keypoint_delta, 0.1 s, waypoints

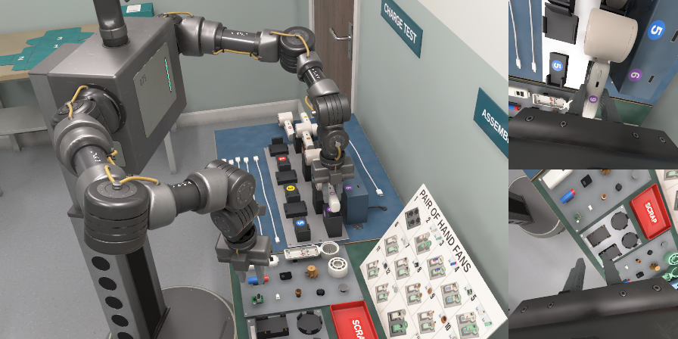R -74 902 852, 8 99 10, 97 -6 -24, 32. L 148 992 1227, 0 100 0, 99 0 12, 26. Base. Camera 1105, -4 58 81, 100 8 0

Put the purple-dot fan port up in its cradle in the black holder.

R500500500500500501500500501 L500508500486500498514500502 B500500500
